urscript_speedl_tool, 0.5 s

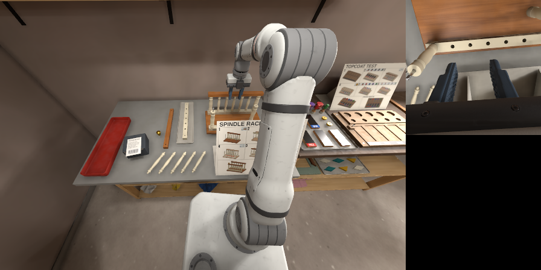R 173 449 616, 0 100 0, 100 0 3, 42. Base. Camera 706, 0 79 62, 100 0 0

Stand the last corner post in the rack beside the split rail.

speedl(in_tool([-0.053, -0.204, 0.013, 0.00, 0.00, 0.00]), a=5)
rq_move(158)
set_base([0.000, 0.000, 0.000])
